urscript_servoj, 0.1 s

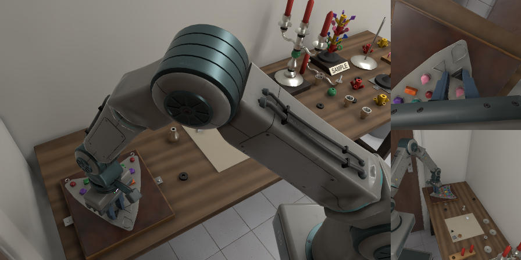R joints 10 48 -13 100 18 34 -2, 557 -177 42, 0 0 -100, 53 85 0, 23. Torso joints 517. Base. Camera 381 229 746, -4 -70 -71, -100 3 2
servoj([0.1767, 0.8393, -0.2288, 1.7386, 0.3114, 0.6003, -0.0354])
rq_move(201)
set_torso([0.517])
set_base([0.000, 0.000, 0.0000])

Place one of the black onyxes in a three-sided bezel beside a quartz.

servoj([0.1737, 0.8289, -0.2312, 1.7404, 0.3094, 0.6077, -0.0331])
